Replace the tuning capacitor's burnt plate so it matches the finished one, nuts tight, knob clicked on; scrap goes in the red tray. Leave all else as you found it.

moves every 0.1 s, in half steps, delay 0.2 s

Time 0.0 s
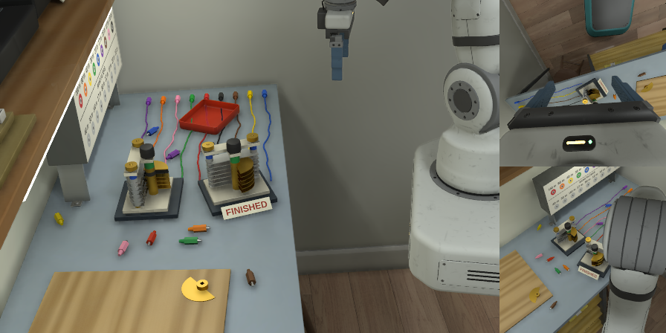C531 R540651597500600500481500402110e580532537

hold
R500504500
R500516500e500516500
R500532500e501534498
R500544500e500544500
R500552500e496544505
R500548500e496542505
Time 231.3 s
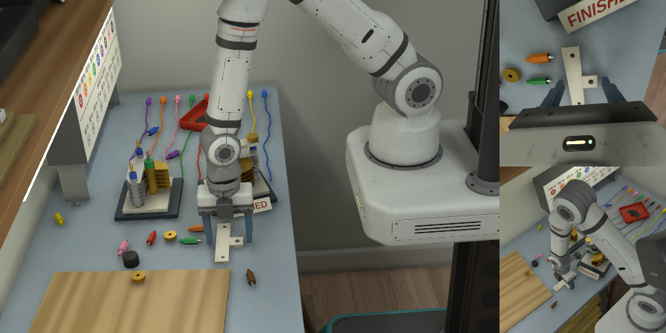C531 R478728550500600500600500502072e508581561

hold
R500498500500500500494
hold
R500500500500500500494
R500500500500500500494
R500500500500500500494
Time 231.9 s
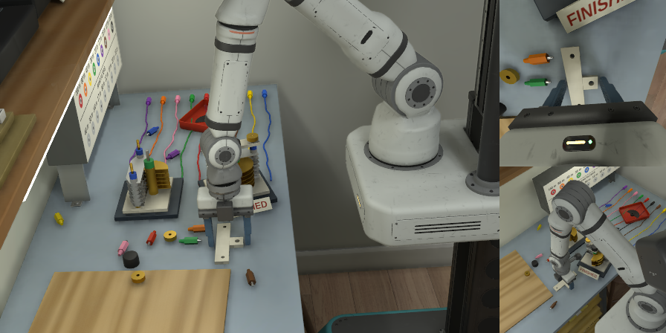C531 R478729550500600500600500502066e507582560

R500500500500500500494
R500500500500500500494
hold
R500500500500500500494
hold
hold
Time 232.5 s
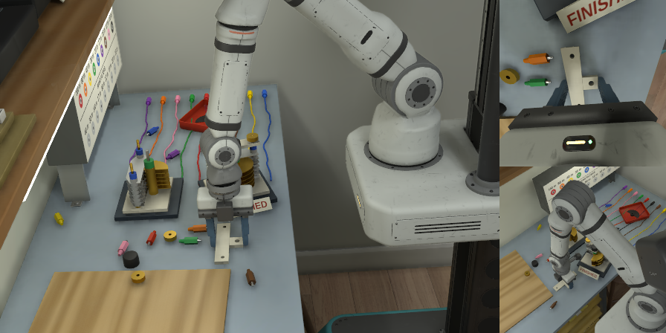C531 R478729550500600500600500502057e507582560

R502482501
R499462502
R493438508
R484422514
R472412524
R465412532
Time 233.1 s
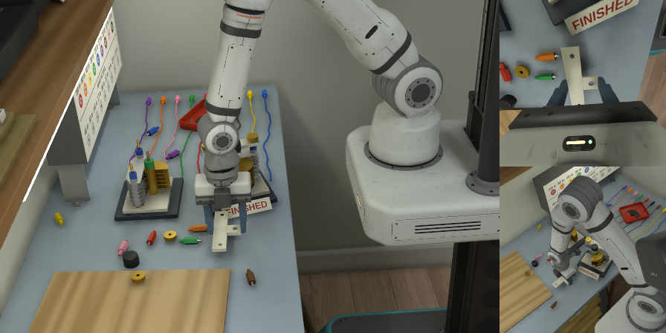C531 R477719551500600500600500503057e512577563

R459416538
R453418541
R448424545
R443434552
R435454557
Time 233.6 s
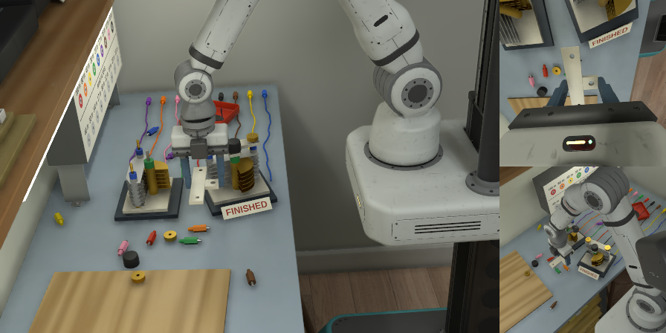C531 R466696561500600499600500502057e525566572

R428474563
R423490566
R422500568
R424504568
R425506566
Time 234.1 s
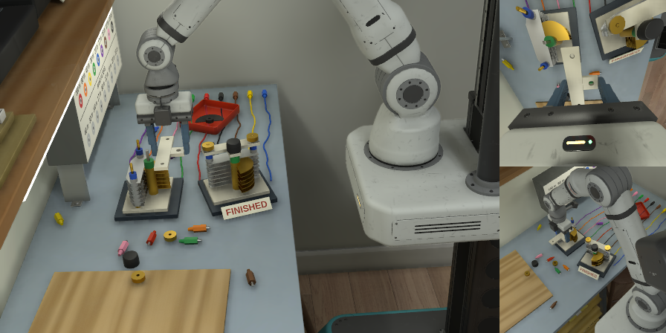C531 R447687578500600499600500502057e521568580

R435508557
R449512547
R468518531
R482522515
R492514504
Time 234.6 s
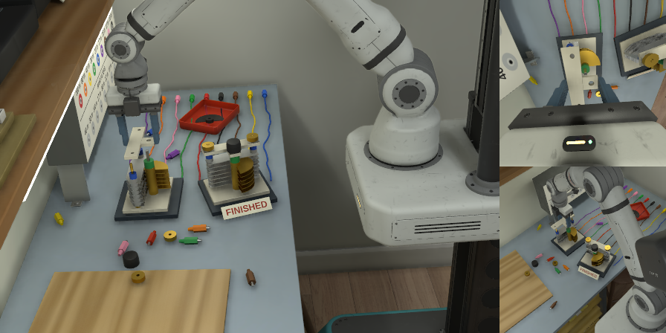C531 R429689593500600500600500502057e508578587

hold
R502498501
hold
R500500500
R500504500
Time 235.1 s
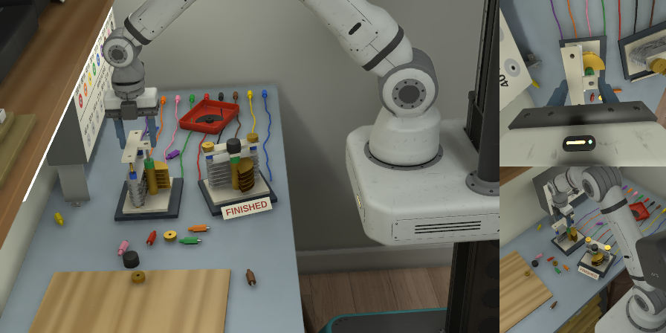C531 R428692594500600500600500502057e505580588

R502508501
R502510501
R500510500497500501500
R501508498
R502508501500500500500
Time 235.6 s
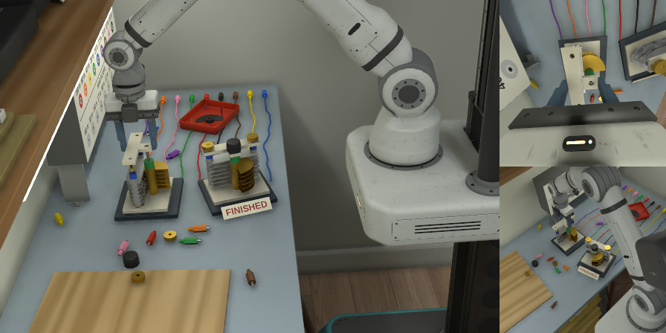C531 R428694594500600499600500502057e505581588

R502510501
R500510500
R500510500
R500508500
R500510500
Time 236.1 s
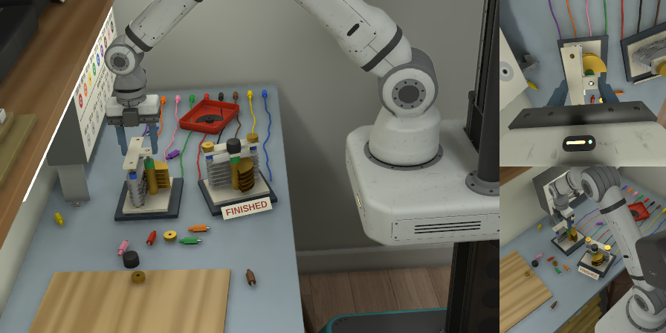C531 R428697594499600499600501502057e504582588

R500510500
R502508501
R502508501
R500508500
R501512498
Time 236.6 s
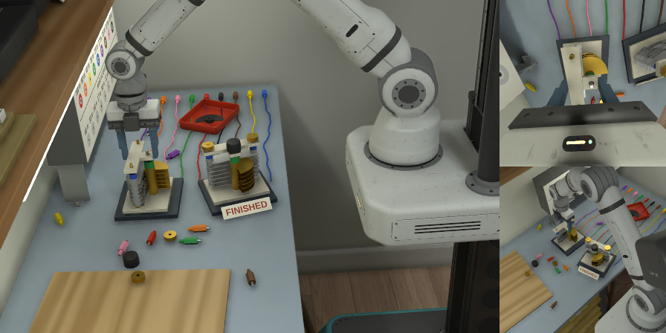C531 R428699594499600499600501502057e502583588

R500500500500500500500
R499492502500500500500
hold
hold
hold
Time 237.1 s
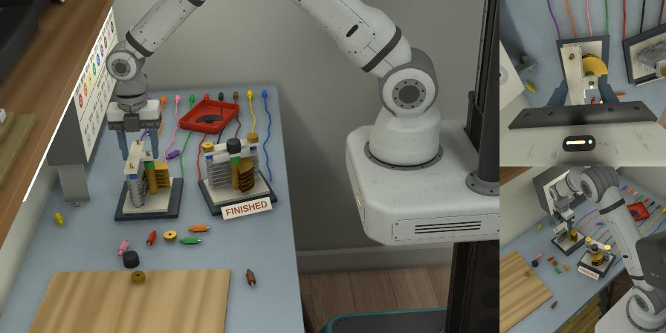C531 R428699594499600499600501502057e502583588

hold
hold
R501498498
R501496498498500499500
hold
R499500502
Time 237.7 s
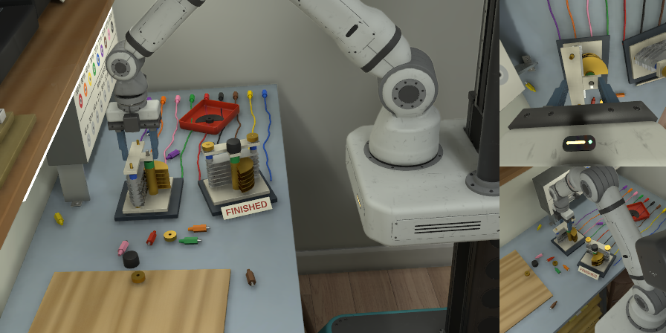C531 R428699594499600499600501502057e502583588

R500504500
R500504500
R502506501
R502506501
R500504500
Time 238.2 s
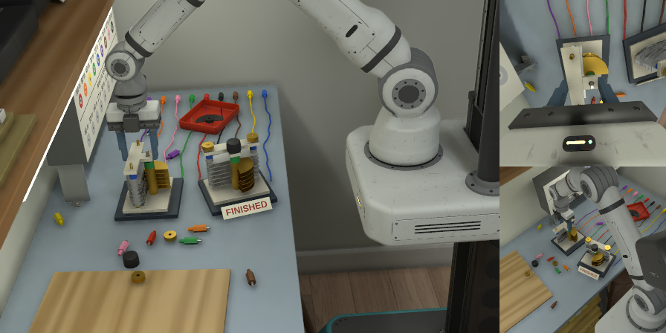C531 R428700594499600499600501502057e502584589

hold
hold
R500500500500500500512
hold
hold
hold
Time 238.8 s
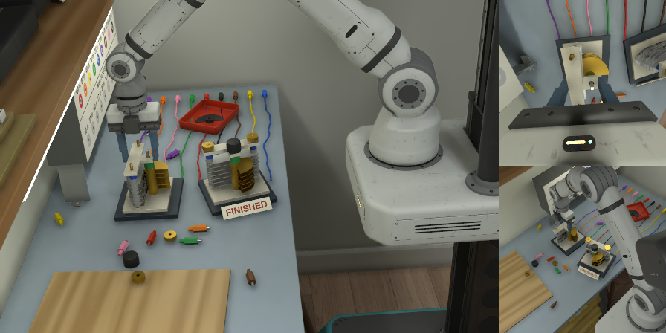C531 R428701594499600499600501502057e502584589

hold
R502490501
R502476501500500500494
R506458489500492500500
R511446474500478500500
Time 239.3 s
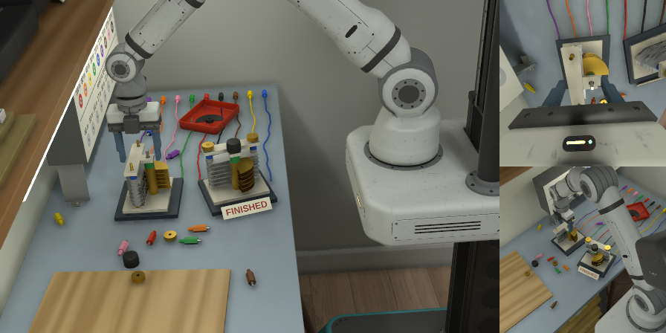C531 R428700594500600499600501502069e502584589

R522454451500458500500
R535476428500438500494
R540500414502428501500
R540516412502426501494
R537536422500432500500
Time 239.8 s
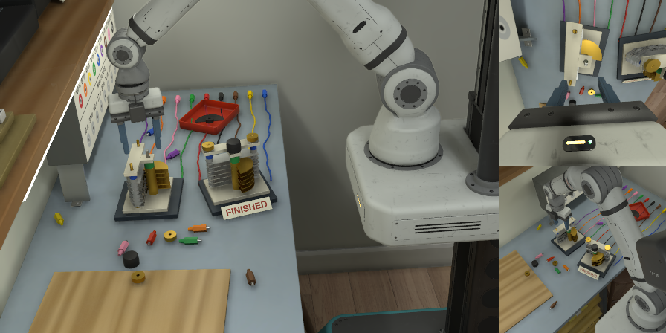C531 R433690584500600499595501532057e509577583

R532556435498442499494
R526572446500452500500
R523582453500460500496
R519580460500466500500
R516576468500472500500
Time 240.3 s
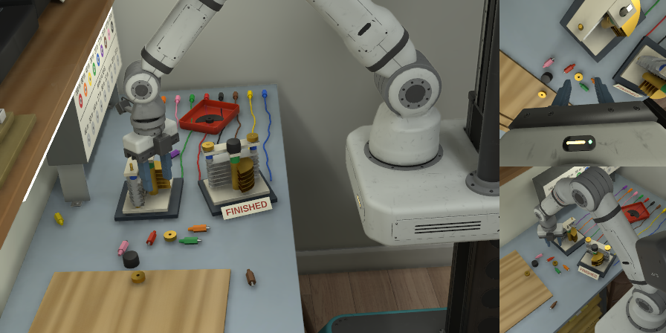C531 R442702564500600500560500580045e509577573

R510562478500482500500
R506544489500492500500
R501524498
hold
hold
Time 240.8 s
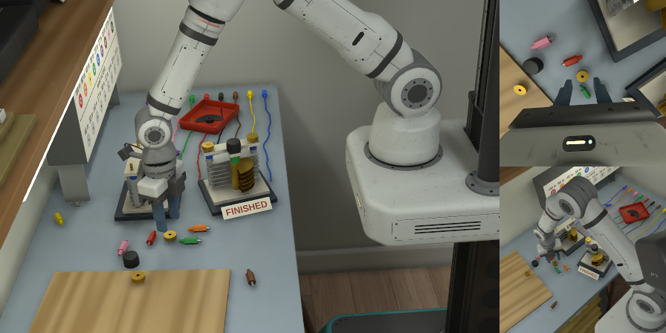C531 R446720557500600500541500591041e501586568

hold
hold
R502516501
R500532500
R500536500498500499500
R500530500
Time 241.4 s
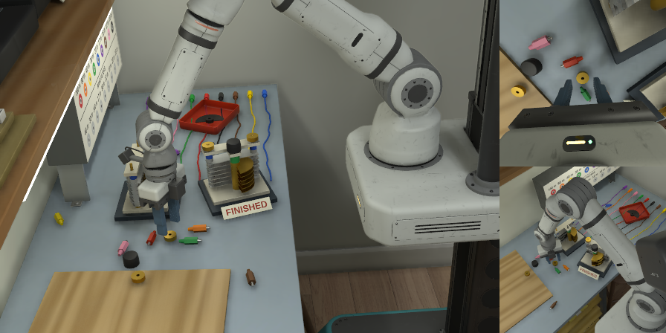C531 R446722557500600500541500591041e499588567

R500516500
hold
hold
hold
R500500500500500500496
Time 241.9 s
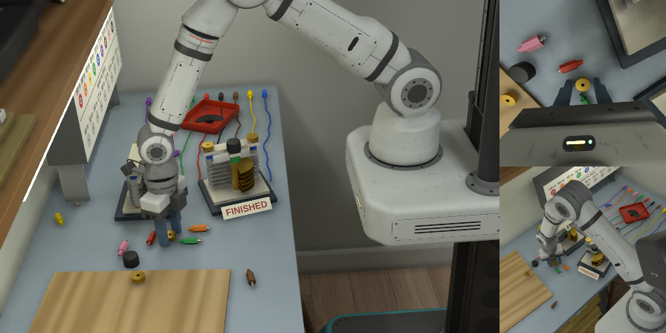C531 R446729557500600499541500591041e496592567

hold
R500500500500500500496
R500500500500500500496
R502500501500500500496
R502500501500500500496
R500498500500500500496
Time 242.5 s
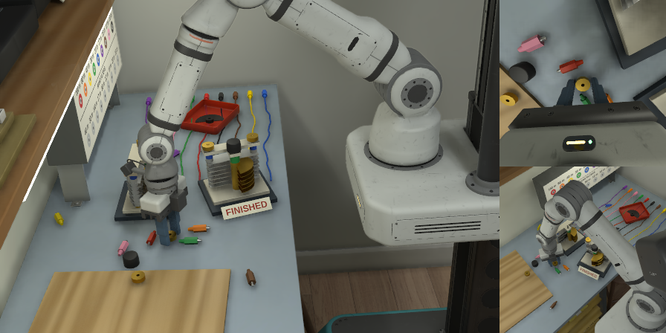C531 R446729557500600499541500591033e496592567

R500498500500500500496
R500500500500500500496
hold
R500500500500500500496
hold
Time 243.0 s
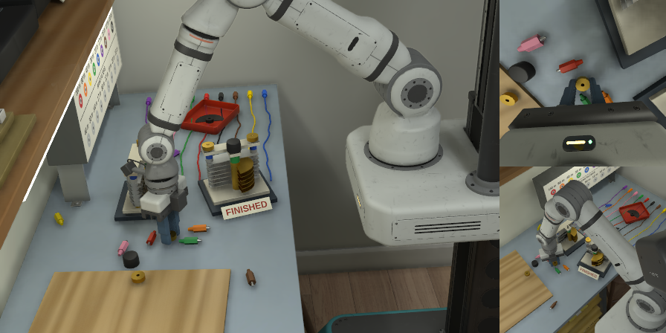C531 R446729557500600499541500591025e496592567

R500500500500500500505
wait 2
R500482500
R500460500
R499434504
R496416511500498500500
R490406528
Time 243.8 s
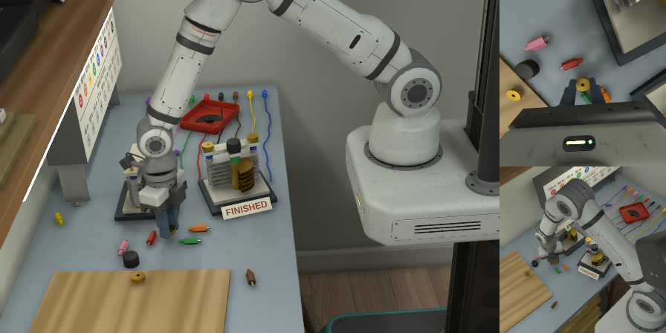C531 R446723557500600499541500591025e498589567

R485406541500498500500
R481408546
R478412549500498500500
R475430563
R468452578500496500500
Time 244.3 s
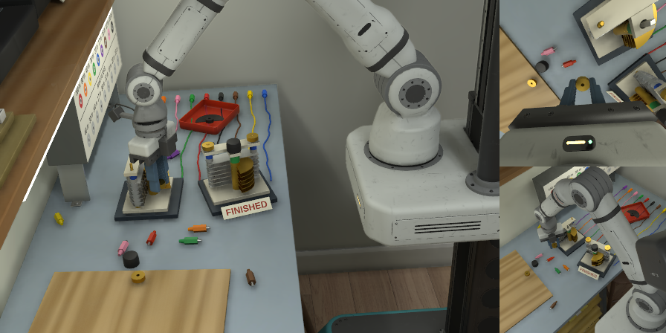C531 R442698566500600499540501592025e510577574

R462474588
R461490595501496498500
R461496596502494501500
R461498595
R466500581500496500500
